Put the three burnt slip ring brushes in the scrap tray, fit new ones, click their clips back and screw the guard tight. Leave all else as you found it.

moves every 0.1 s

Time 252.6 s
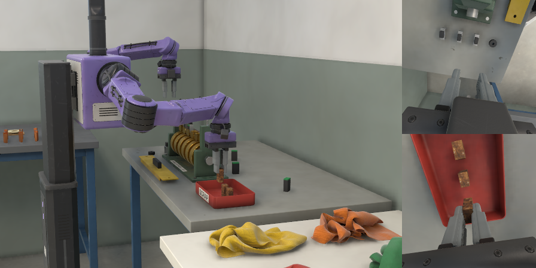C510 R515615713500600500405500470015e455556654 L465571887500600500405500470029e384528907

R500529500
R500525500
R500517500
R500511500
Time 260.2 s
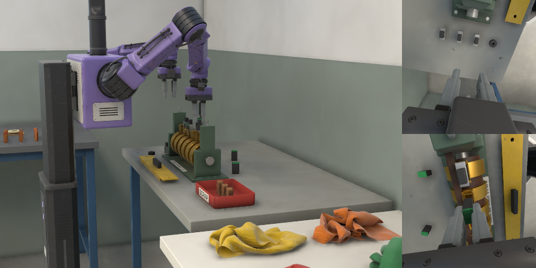C510 R497585793500600500404500470015e489494717 L465571887500600500405500470029e384528907

hold
hold
hold
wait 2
R500502500
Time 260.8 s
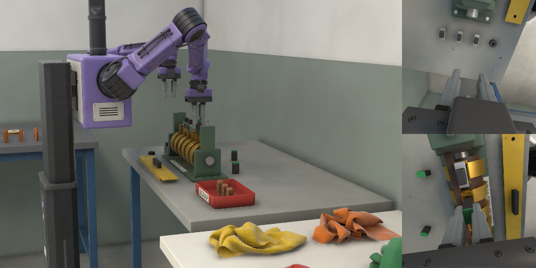C510 R497586793500600500405500470015e490494717 L465571887500600500405500470029e384528907

R500504500
R500506499
R500506499
R500506499
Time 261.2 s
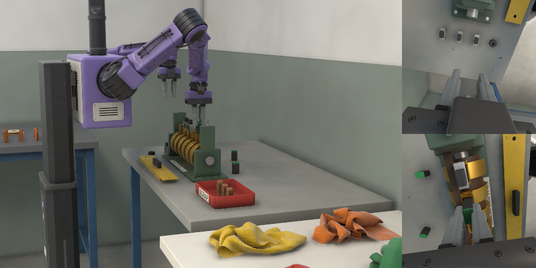C510 R497588793500600500404500470015e490495718 L465571887500600500405500470029e384528907

R500506500
R500507500
R500507500
R500507500
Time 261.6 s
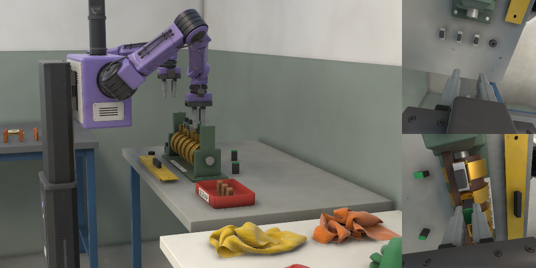C510 R497590793500600500404500470015e491495719 L465571887500600500405500470029e384528907

R500506500
R500506500
R500506500
R500507500
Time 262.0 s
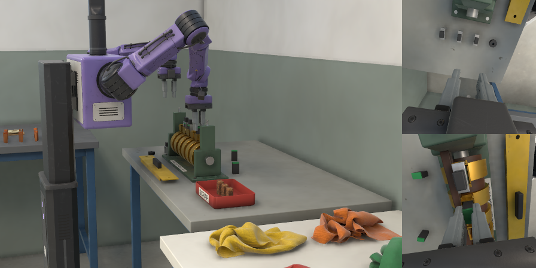C510 R497592793500600500405500470015e491496720 L465571887500600500405500470029e384528907

R500507500
R500506500
R500505499
hold
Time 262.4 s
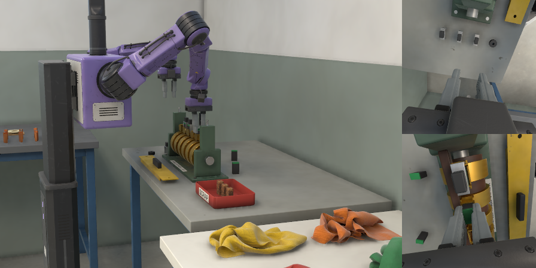C510 R497595793500600500405500470015e492497720 L465571887500600500405500470029e384528907

hold
hold
R500501500500500500519
hold
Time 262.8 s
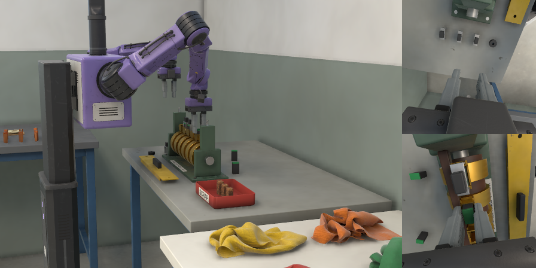C510 R497595793500600500404500470034e492497720 L465571887500600500405500470029e384528907

hold
hold
R500494500
R499485500e497497494
R501473500500497500500e495494489
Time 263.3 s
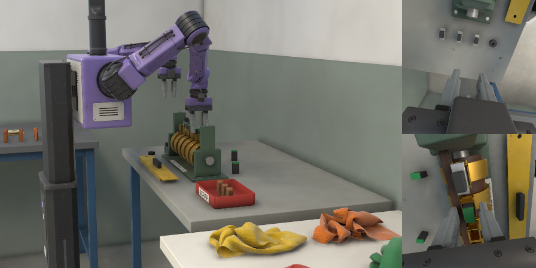C510 R497593793500600500404500470034e492497720 L465571887500600500405500470029e384528907

R505463499500493500500e494493485
R515462498500481500500e498499483
R529471496500465500500e507512482
R541489494499451500500e517527485
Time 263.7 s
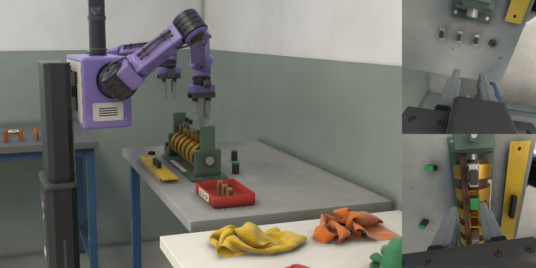C510 R502581792500600500413501451034e491496714 L465571887500600500405500470029e384528907

R549508493499443500500e523538488
R549527493500443500500
R544543494500447500500
R537554495500454500500
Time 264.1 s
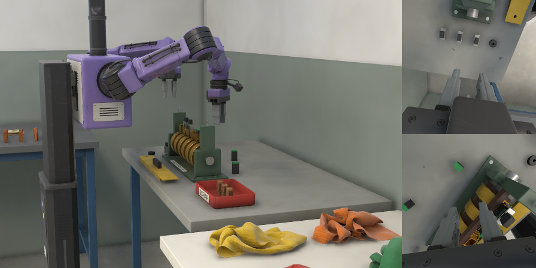C510 R518587789499600500462500407034e499510711 L465571887500600500405500470029e384528907

R531561496500460499500
R527562497501466499500e513544503
R524560497501470499500e511544506
R520550497501476499500
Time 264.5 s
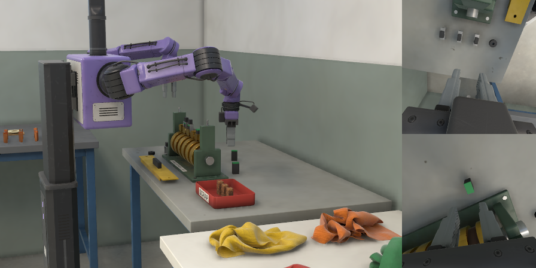C510 R528606788499600500502500400034e504526712 L465571887500600500405500470029e384528907

R515537498500482499500
R508521499500489499500
R503510501
hold
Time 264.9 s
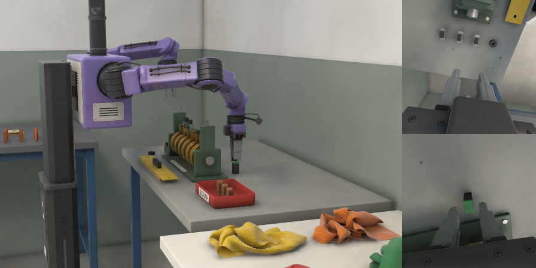C510 R533618787500600499523500403034e505533714 L465571887500600500405500470029e384528907

R500501500
hold
hold
R500505500501502500500
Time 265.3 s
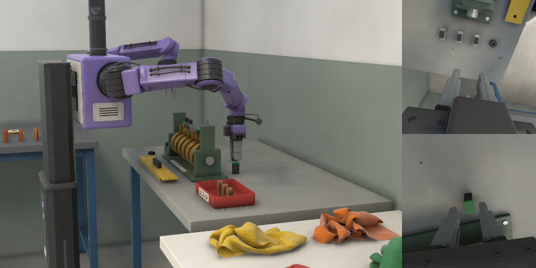C510 R533619787500600500523500403034e505533714 L465571887500600500405500470029e384528907

R499510500501503500500
R499516500
R500517500500502500500
R500515500
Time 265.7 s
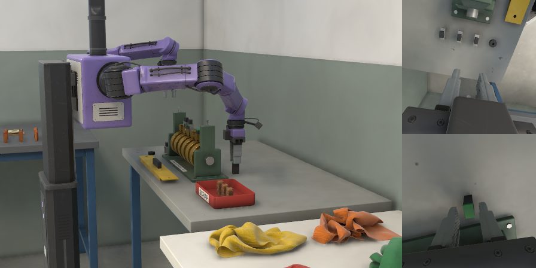C510 R532622787500600500521500402034e505535715 L465571887500600500405500470029e384528907

R500511500
hold
hold
hold
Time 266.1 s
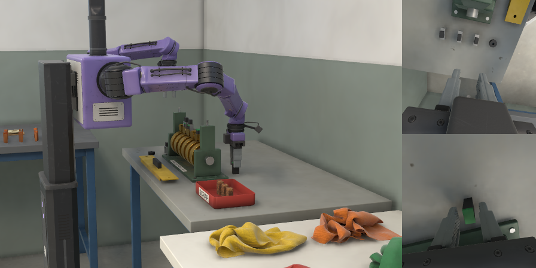C510 R532626787500600500520500402034e506536716 L465571887500600500405500470029e384528907

R500500500500500500478
hold
hold
hold
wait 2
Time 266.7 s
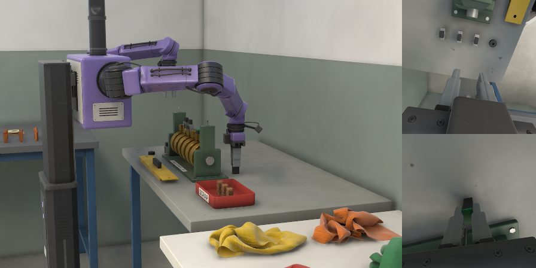C510 R532626787500600500520500402015e506536716 L465571887500600500405500470029e384528907

R500493499
R499484500e499494494
R496469502500504500500e498485493
R490457504500510500500e497477494
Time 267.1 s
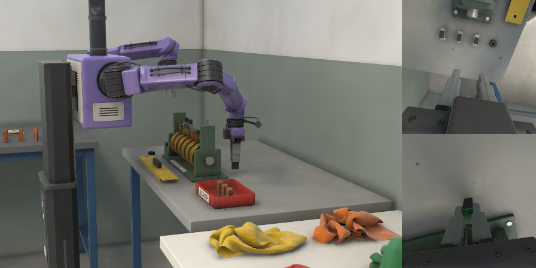C510 R532619787500600500517500402015e505534714 L465571887500600500405500470029e384528907

R484446507500517500500e495467496
R478442510500523500500e493463499
R474441511499526500500e491461502
R473441512499528501500e489460504
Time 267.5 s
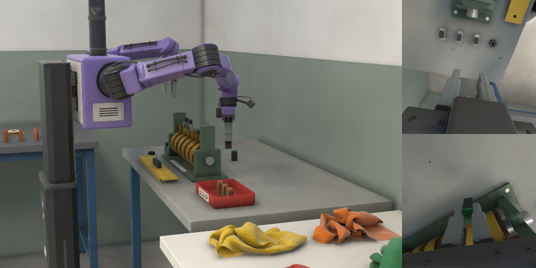C510 R524599791501600500490501400015e503521713 L465571887500600500405500470029e384528907

R472442513499529501500e487460505
R471443513500531501500
R466446515500535501500
R462451517500540500500
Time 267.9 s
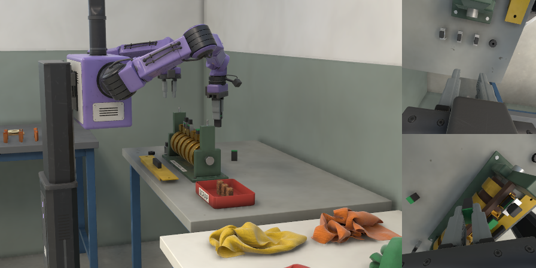C510 R514580796500600501453501412015e498507715 L465571887500600500405500470029e384528907

R455464520500547500500
R452479522500551500500e474462524
R455497520500547501500e478473526
R464511517500539501500
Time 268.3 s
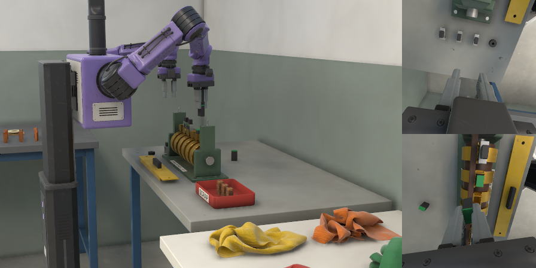C510 R498573804501600500412501452015e489493723 L465571887500600500405500470029e384528907

R476526511500526501500
R486534506500516501500
R494533502
R498524500
